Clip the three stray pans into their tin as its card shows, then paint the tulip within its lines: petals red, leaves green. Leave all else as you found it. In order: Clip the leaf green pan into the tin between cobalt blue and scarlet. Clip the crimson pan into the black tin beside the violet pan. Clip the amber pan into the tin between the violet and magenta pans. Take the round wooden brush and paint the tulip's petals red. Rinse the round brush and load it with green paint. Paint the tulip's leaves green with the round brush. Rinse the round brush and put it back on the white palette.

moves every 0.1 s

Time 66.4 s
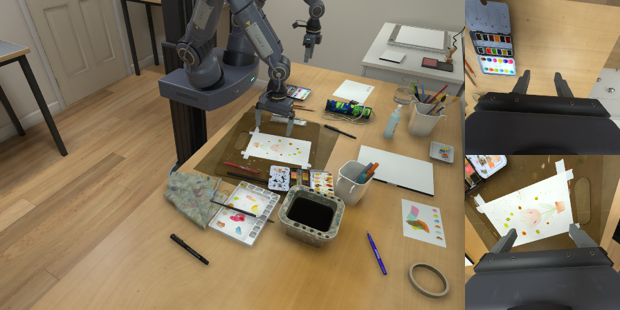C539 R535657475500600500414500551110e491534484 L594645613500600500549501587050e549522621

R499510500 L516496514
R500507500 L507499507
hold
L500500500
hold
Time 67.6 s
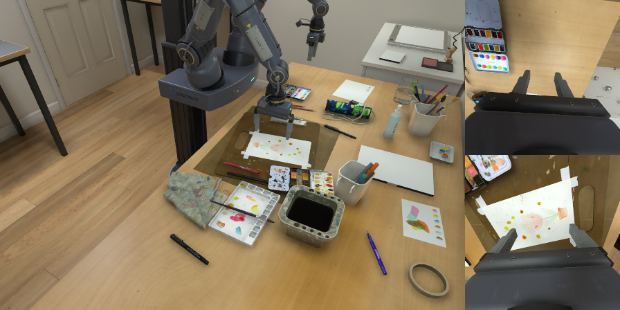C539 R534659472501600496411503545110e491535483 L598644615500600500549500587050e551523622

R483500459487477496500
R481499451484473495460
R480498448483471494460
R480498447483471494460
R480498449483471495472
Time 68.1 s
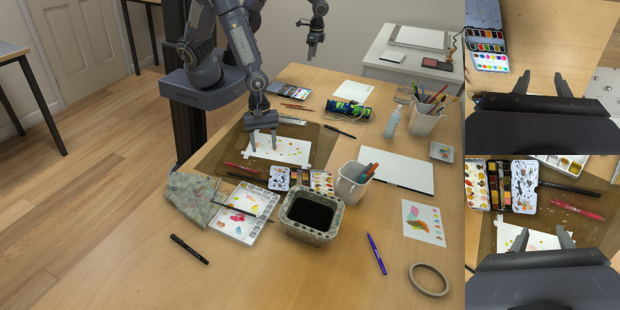C539 R525659447518595474402517495050e484534481 L598644615500600500549500587050e551523622

R481498451484471495500e515504502
R482497452484471495500e517509496
R482496449483471494500e511515486
R482496449482470494500
R482496451483470494500
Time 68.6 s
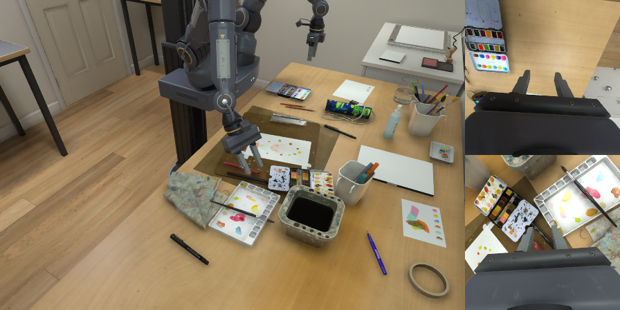C539 R515658421543582463421515441036e489540476 L598644615500600500549500587050e551523622

R482496452483471494500
R483498456484473495500
R484500462486476495500
R487502470491484496500
R488505475495492498500
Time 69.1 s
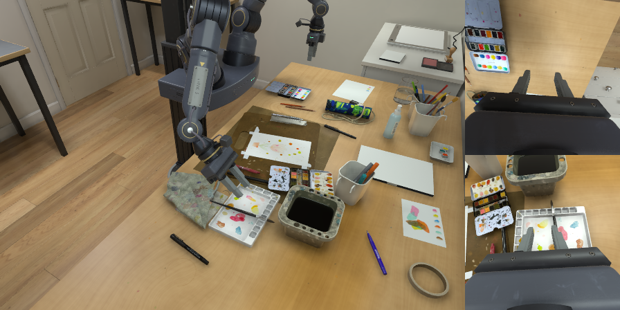C539 R506658399565569469456501410036e483555461 L598644615500600500549500587050e551523622

R491506480
R493506484
R496503491500500500500
hold
hold
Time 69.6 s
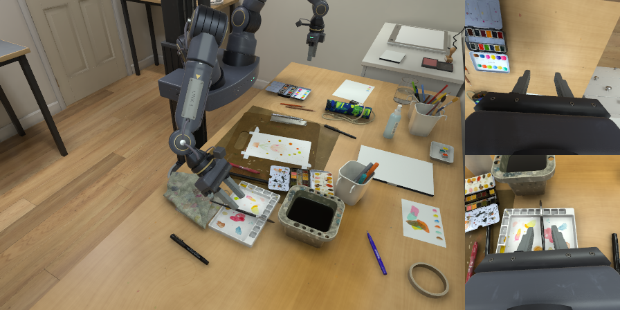C539 R503661392566568470459500409036e482561457 L598644615500600500549500587050e551523622

hold
R499499501
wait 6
R500499501
hold
R500498501
hold
hold
hold
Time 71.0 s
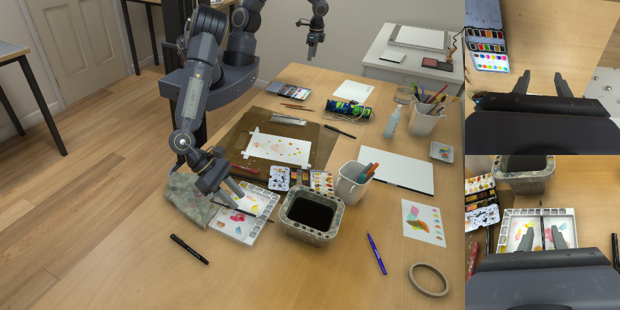C539 R503661392566568470458500409036e482561457 L598644615500600500549500587050e551523622

R505505499
R510511497
R511517497
R508517498500499499500
R505516500 L499499501
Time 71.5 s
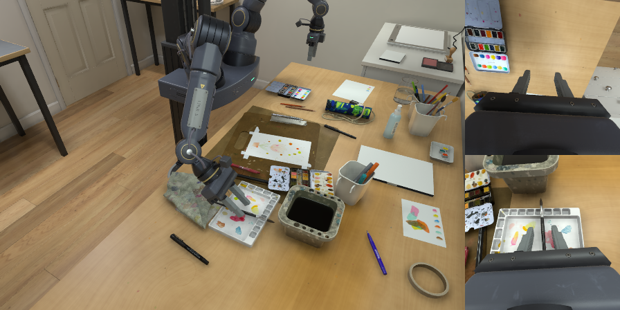C539 R507668391567568470459501409036e483566455 L598644615500600500549500587050e551523622

R502513500
hold
R500502501
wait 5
R499498501499500500464
hold
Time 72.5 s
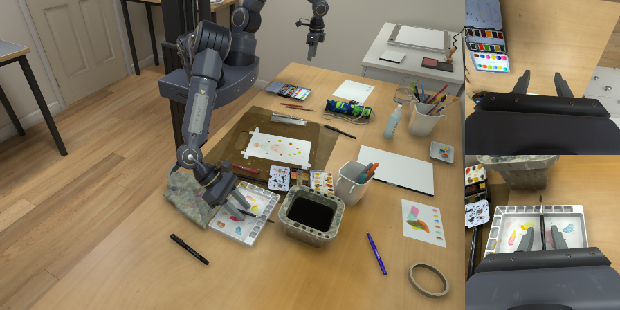C539 R508671390567568470459500409036e483569454 L597644615500600500549500587050e550523622

hold
hold
hold
hold
hold
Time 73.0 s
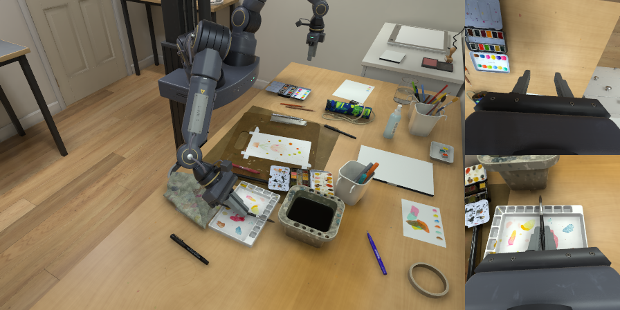C539 R508671390567568470459500409007e483569454 L597644615500600500549500587050e550523622

hold
R498494501
R493484503
R492475507503504499500
R495472512509510497500
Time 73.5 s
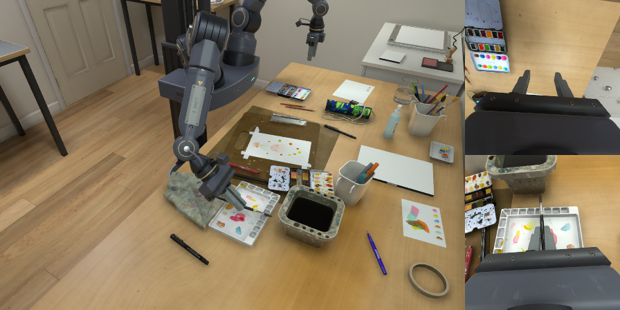C539 R505664392567568469455503411007e482564455 L597644615500600500549500587050e550523622

R499472515515515495500
R503472516519519493500
R506471516522522492500
R509471515522523492500
R512472513522523492500
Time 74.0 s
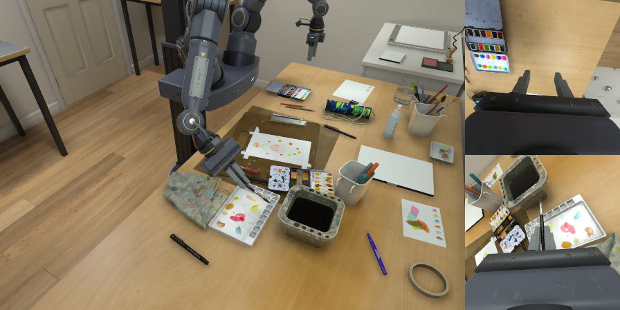C539 R508650400564570470430538440007e483549465 L597644615500600500549500587050e550523622

R516474511522523492500
R521477508522523492500
R526480505522523492500
R529482501522523493500
R532485499522523493500
